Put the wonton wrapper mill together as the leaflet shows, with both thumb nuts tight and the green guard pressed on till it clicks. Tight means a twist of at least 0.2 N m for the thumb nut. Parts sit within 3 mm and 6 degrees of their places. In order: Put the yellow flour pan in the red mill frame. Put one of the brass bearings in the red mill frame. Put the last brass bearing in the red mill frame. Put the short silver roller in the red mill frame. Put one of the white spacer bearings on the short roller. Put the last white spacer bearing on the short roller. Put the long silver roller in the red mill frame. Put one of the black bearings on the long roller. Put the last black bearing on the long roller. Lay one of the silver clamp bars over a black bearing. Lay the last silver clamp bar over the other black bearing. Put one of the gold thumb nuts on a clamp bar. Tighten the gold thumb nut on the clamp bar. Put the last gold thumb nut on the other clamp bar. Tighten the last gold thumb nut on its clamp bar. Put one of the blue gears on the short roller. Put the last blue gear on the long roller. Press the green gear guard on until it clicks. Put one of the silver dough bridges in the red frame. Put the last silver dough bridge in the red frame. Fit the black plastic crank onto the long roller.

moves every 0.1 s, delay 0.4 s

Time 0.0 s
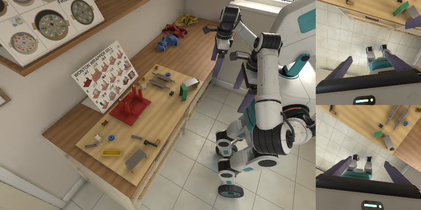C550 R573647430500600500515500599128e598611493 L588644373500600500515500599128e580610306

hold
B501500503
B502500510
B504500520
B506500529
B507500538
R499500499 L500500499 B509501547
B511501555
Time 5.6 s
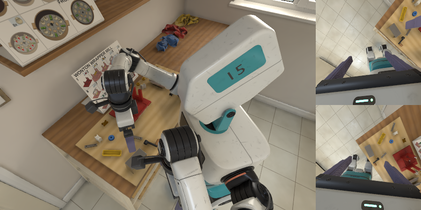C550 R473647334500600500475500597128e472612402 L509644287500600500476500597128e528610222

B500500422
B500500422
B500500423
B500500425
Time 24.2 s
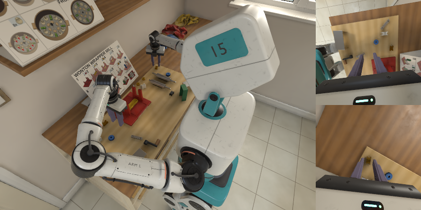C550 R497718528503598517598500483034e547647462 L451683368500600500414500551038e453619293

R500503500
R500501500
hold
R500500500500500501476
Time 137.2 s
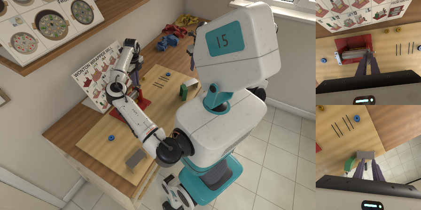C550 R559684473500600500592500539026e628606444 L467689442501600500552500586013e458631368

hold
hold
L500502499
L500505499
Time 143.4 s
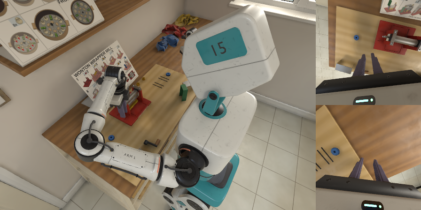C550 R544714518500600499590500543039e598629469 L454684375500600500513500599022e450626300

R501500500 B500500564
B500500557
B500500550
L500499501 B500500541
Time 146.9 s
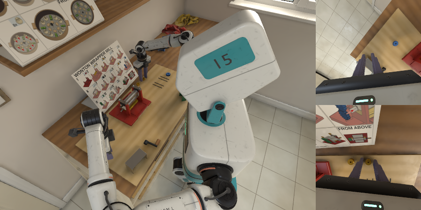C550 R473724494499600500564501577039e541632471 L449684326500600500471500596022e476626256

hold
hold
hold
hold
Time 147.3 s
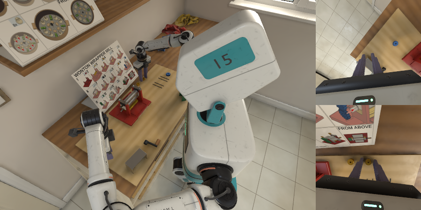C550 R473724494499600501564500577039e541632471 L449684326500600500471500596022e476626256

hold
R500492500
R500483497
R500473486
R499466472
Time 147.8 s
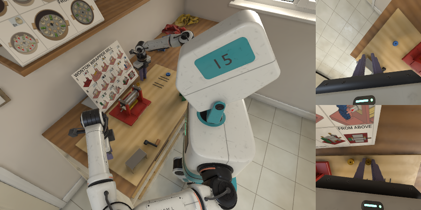C550 R473724494499600501564500577022e541632471 L449684326500600500471500596022e476626256

R497465459499501499500
R497467452499503499500
R495469448499504499500
R493470448499505499500e494483492
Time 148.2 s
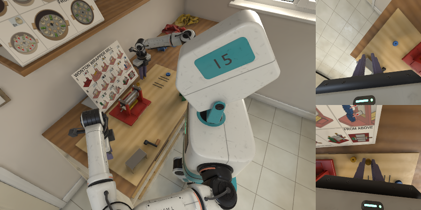C550 R473715489499600501564500576022e545628471 L449684326500600500471500596022e476626256

R489470450499505499500
R486470453499504500500
R484472460
R484478470499501500500
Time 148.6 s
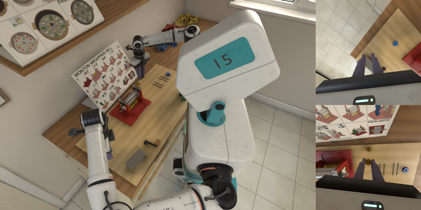C550 R471702471500600501567500574022e546622469 L449684326500600500471500596022e476626256

R487490483
R492501492
R497506497
R499506500
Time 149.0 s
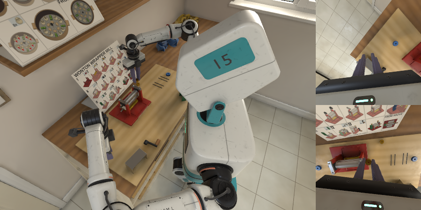C550 R466688450500600501571499570022e539612463 L449684326500600500471500596022e476626256

R500505500
R500504500
hold
R500501500
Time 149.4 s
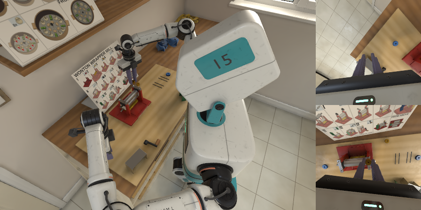C550 R462687445500600500572500570022e535610460 L449684326500600500471500596022e476626256

hold
hold
hold
R500502500
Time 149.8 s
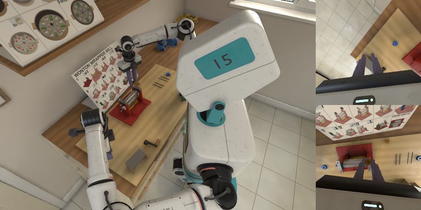C550 R462689445500600500572500570022e534611461 L449684326500600500471500596022e476626256

R500503499
R501504499
R500505500
R500505501
R500505500
R500504500
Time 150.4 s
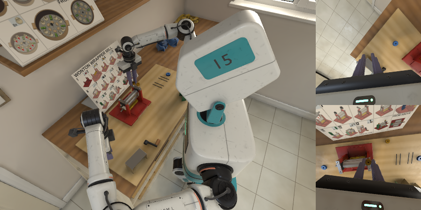C550 R462690445500600500572500570022e534611461 L449684326500600500471500596022e476626256

R500502500
R500502500
hold
hold
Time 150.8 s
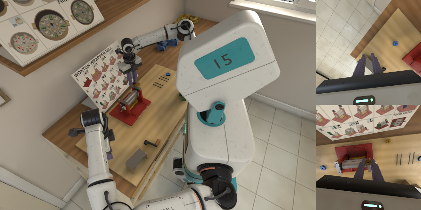C550 R462692445500600500572500570022e534611461 L449684326500600500471500596022e476626256

R500502500500515500500
R500502500500531500500
R500502500500542500500
R500502500500549500500
R500502500500552500500
R500502500500553500500
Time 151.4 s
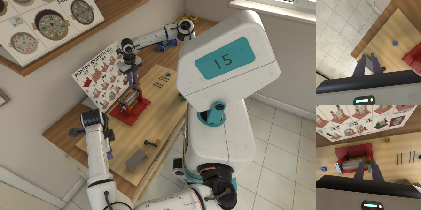C550 R462692445500600500578500563022e534611461 L449684326500600500471500596022e476626256

R500502500500553500500
R500502500500553500500e499496497
R500502500500553500500e499499499
R499502500500553500500e499502501
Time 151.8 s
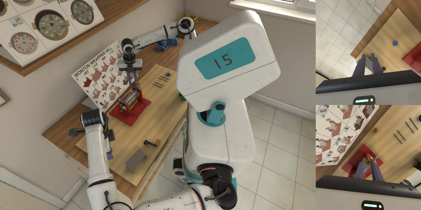C550 R462692445500600500599500487022e534605457 L449684326500600500471500596022e476626256

R499502500500553500500e499501501
R499502500500553500500e500501501
R499502500500553500500e500499499
R499502500500553500500e500500500
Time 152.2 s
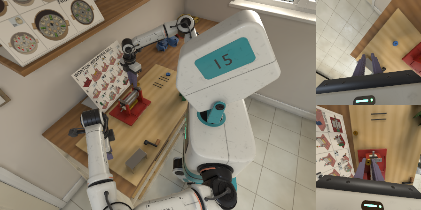C550 R462692445500600500559500419022e533604456 L449683326500600500471500596022e476626256

R499502500500553500500e500501501
R499502501500553500500e500500500
R499502501500553500500e500502501
R499502501500553500500e500501501
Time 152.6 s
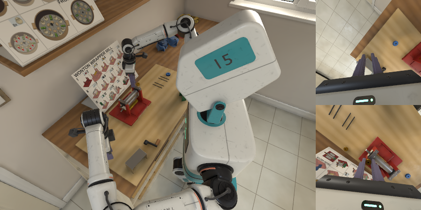C550 R462692445500600500482500402022e533604456 L449684326500600500471500596022e476626256

R499502501500553500500e499501500
R499502501500553500500e499499498
R499502501500553500500e499500499
R500502501500553499500e499502501
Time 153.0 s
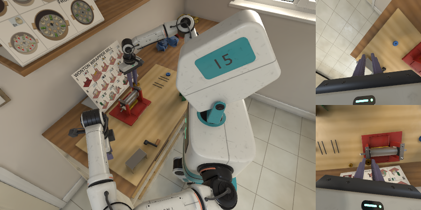C550 R462692445500600499417500445022e533604456 L449684326500600500471500596022e476626256

R500502501500552499500e498500500
R500502501500551499500
R500502501500545499500
R500502501500536499500e497494493
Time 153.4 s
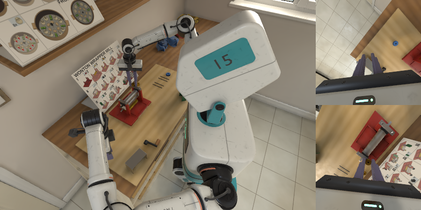C550 R462692445500600499402500522022e533604456 L449683326500600500471500596022e476626256

R500502501500521500500
hold
hold
hold
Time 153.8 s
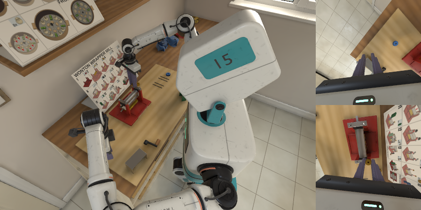C550 R462692445500600499441500581022e533601453 L449684326500600500471500596022e476626256

R500500500
hold
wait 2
R500500500500500500514
R500500500500500500509
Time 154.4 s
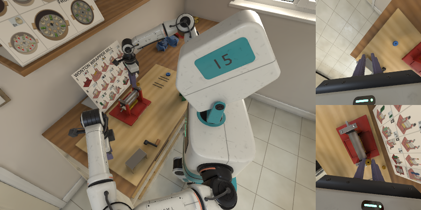C550 R462692445500600499451500587022e533601453 L449684326500600500471500596022e476626256

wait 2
R500501500500495500500
R500502501500482500500
R500502501500468500500
R500501500500458500500
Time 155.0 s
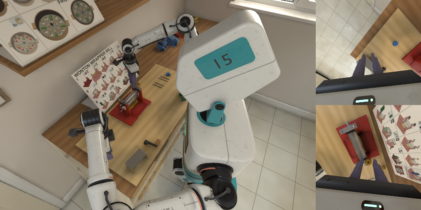C550 R462692445500600499451500587031e533601453 L449684326500600500471500596022e476626256

R500500500500452500500
R500500500500450500500e501513510
R500500500500450500500
R500500500500450500500
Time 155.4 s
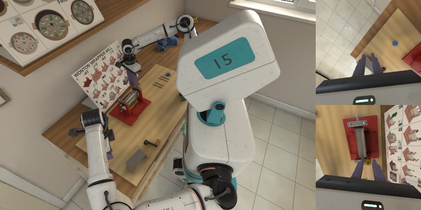C550 R462693445500600499418500557031e533604455 L449684326500600500471500596022e476626256

R500500499500450501500
R500500500500450501500
R500500500500449500500e500511507
R500500500500449500500
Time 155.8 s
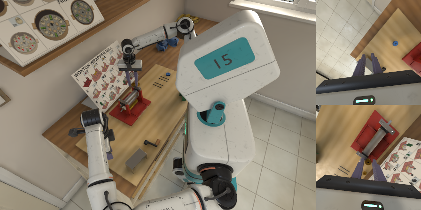C550 R462693445501600500401500484031e533609459 L449684326500600500471500596022e476626256

R500500500500450500500
R500500499500450500500
R500499500500450500500e500509505
R500500500499450500500
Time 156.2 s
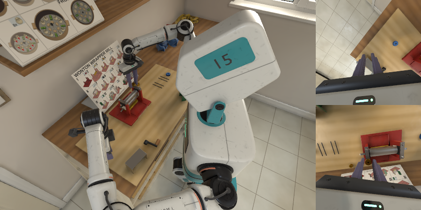C550 R462693445500600500442500419031e534613462 L449683326500600500471500596022e476626256

R500500500499450500500
R500500500500449500500
R500500500500449501500
R500500500500450500500e501509504
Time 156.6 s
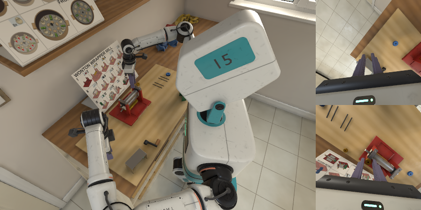C550 R462693445500600500505500400031e534615463 L449683326500600500471500596022e476626256

R500500500500450500500
R500500500500450500500
R500500500500450500500
R500500500500449500500
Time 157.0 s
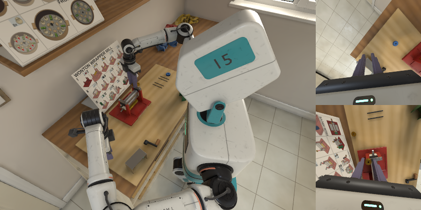C550 R462693445500600500580500440031e534619465 L449684326500600500471500596022e476626256

R500500500500449500500e500507503
R500500500500450500500
R500500500500453500500
R500500500500460500500
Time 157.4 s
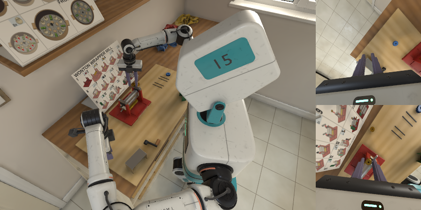C550 R462693445500600500599500514031e534621466 L449684326500600500471500596022e476626256

R500500500500469500500
R500500500500481500500
R500500500500491500500
hold
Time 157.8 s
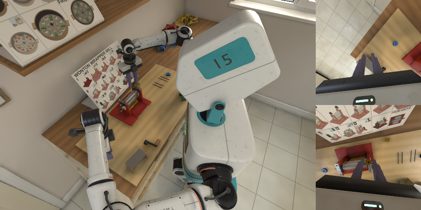C550 R462692445500600500566500575031e534623466 L449684326500600500471500596022e476626256

hold
R500500500500500500484
hold
hold
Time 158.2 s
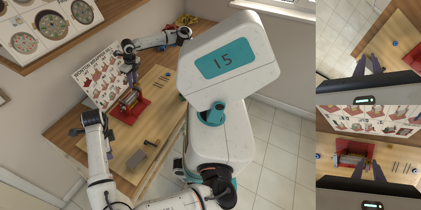C550 R462692445500600500551500586031e534623466 L449684326500600500471500596022e476626256

hold
R500500500500502500500
R500500500500512500500
R500500500500526500500e499501500
R500500500500539500500
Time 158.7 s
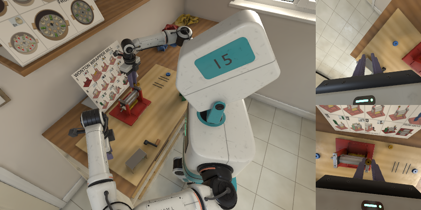C550 R462693445500600500551500586024e534623466 L449684326500600500471500596022e476626256

R500500500500547500500
R500500500500551500500
R500500500500552500500e500497499
R500500499500552499500
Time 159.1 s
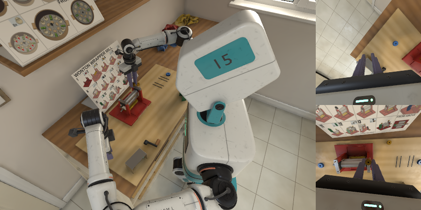C550 R462693445500600500579500562024e534623466 L449684326500600500471500596022e476626256

R500500499500552500500
R500500499500552500500
R500500500500552500500e500496498
R500500500500552500500
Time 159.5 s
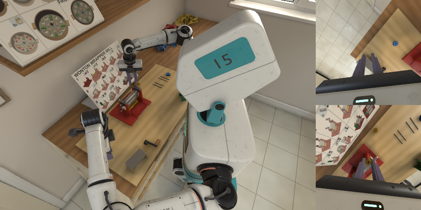C550 R462693445500600500599500487024e534620466 L449683326500600500471500596022e476626256

R500500500500552500500
R499500500500552500500e500495498
R499500500500552500500
R499500500500553500500
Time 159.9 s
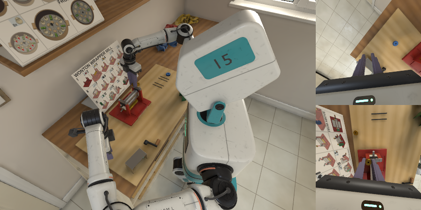C550 R462693445500600500560500420024e534618464 L449684326500600500471500596022e476626256

R499501500500553500500
R499501500500552500500e500494496
R500501500500552500500
R500501500500552500500
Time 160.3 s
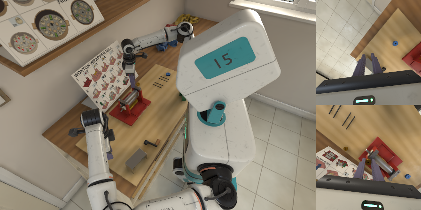C550 R462693445500600500483500401024e534615463 L449683326500600500471500596022e476626256

R500501500500552500500e499492495
R500501500500552500500
R500501500500552500500
R500501500500552499500
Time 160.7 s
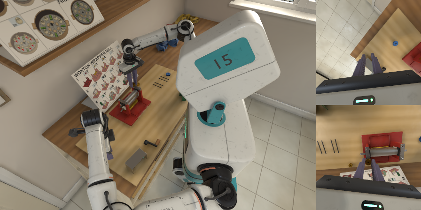C550 R462693445500600500417500444024e534611461 L449684326500600500471500596022e476626256

R500501500500552499500e497491493
R500501500500552500500
R500501500500551500500
R500501500500546499500
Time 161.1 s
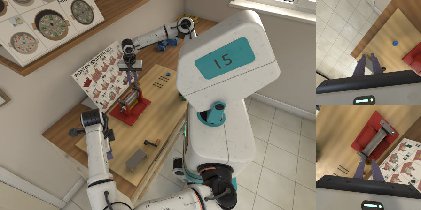C550 R462693445500600500402500521024e534606457 L449683326500600500471500596022e476626256

R500501500500538499500
R500501500500523499500
hold
R500501500500501500500
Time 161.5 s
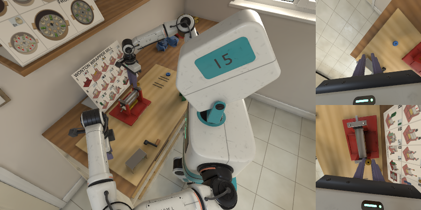C550 R462693445500600500444500583024e533601453 L449684326500600500471500596022e476626256

hold
R500501500500500500514
R500501500500499500507
R500501500500499500500
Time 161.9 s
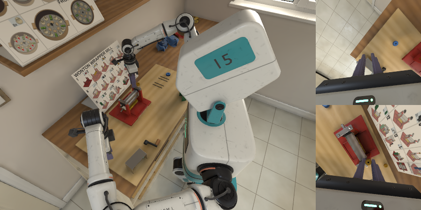C550 R462693445500600500462500593024e532600451 L449684326500600500471500596022e476626256

hold
hold
hold
R500499500500499500500
R500499500500488500500e502506505
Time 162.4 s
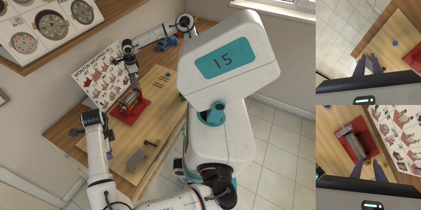C550 R462693445500600500462500592038e532600452 L449684326500600500471500596022e476626256

R500500500500474500500
R500501501500461500500
R500500500500451500500
R500500500500447500500
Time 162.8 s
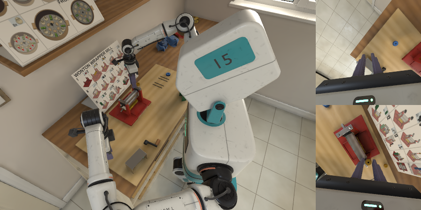C550 R462693445500600500461500592031e532600452 L449684326500600500471500596022e476626256

R500500500500447500500e502514512
R500500500500447501500
R500500500500447500500
R500500500500447500500
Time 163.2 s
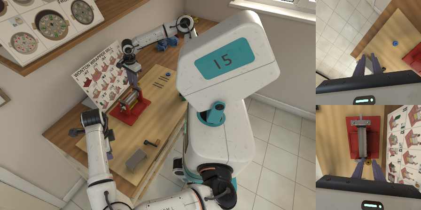C550 R462693445500600500418500557031e533604455 L449683326500600500471500596022e476626256

R499500500500447500500
R500500500499446500500
R500500500499446500500e501512507
R500501500500447501500
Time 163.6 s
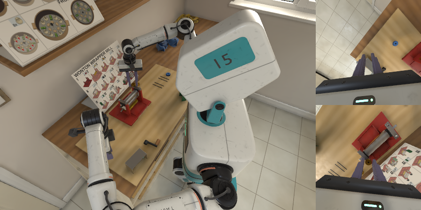C550 R462693445500600500405500468031e534610460 L449683326500600500471500596022e476626256

R500500500500447501500
R500500500500447500500
R500500500500447500500e499508504
R500500500500447500500
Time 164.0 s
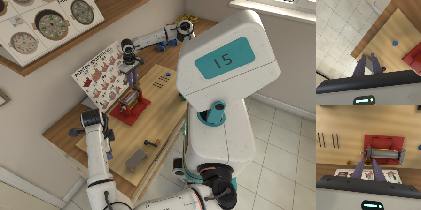C550 R462693445500600499459500409031e534615463 L449684326500600500471500596022e476626256

R500500500500447500500
R500500500500446500500
R500500500500446500500e500508503
R500500500500447500500
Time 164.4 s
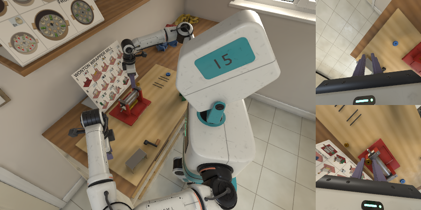C550 R462693445500600500539500408031e534618464 L449683326500600500471500596022e476626256

R500500500500448500500
R500500500499453500500
R500501500499461500500
R500500500500474500500e499505502
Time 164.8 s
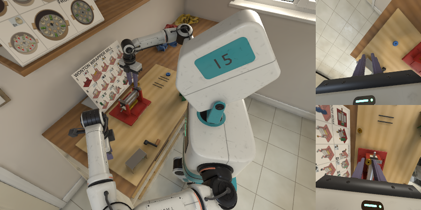C550 R462693445500600500594500466031e534620465 L449684326500600500471500596022e476626256

R500500500501487500500
R500500500500495500500
hold
hold
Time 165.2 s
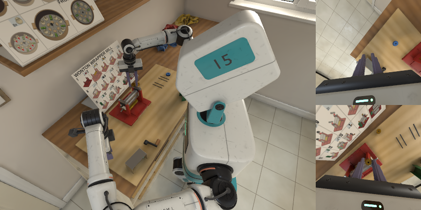C550 R462693445500600499595500531031e534622466 L449683326500600500471500596022e476626256

R500500500500500500485
hold
hold
hold
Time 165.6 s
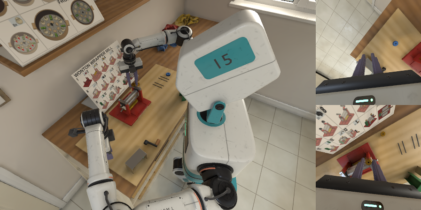C550 R462693445500600499592500538031e534622466 L449684326500600500471500596022e476626256

R500500500500501500500
R500500500500511500500
R500500500500525500500
R500500500500537500490
R500500500500545500500
